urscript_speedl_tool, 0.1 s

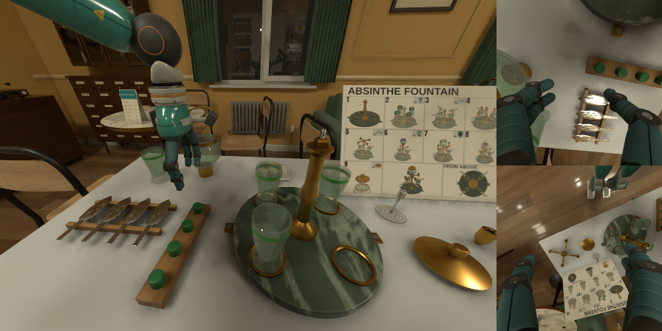R 343 -159 17, 0 100 0, -91 0 42, 126, tips 0 -75 146, 12 74 147, -12 74 147. L -141 199 321, 1 100 1, 0 1 -100, 74, tips 0 46 146, 12 -45 147, -12 -45 147. Base. Head 25 30. Camera 301, 0 50 87, 100 0 0

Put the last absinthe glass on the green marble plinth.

speedl(in_tool([0.000, 0.000, 0.000, 0.00, 0.00, 0.00]), a=5) # right
rq_move(0) # right
set_thumb([0.000, 0.000, 0.000]) # right
set_index([0.000, 0.000, 0.000]) # right
set_middle([0.000, 0.000, 0.000]) # right
speedl(in_tool([-0.042, -0.030, -0.061, 0.00, 0.00, 0.00]), a=5) # left
rq_move(105) # left
set_thumb([0.000, 0.000, 0.000]) # left
set_index([0.000, 0.000, 0.000]) # left
set_middle([0.000, 0.000, 0.000]) # left
set_base([0.000, 0.000, 0.00])
set_head([0.00, 0.00])
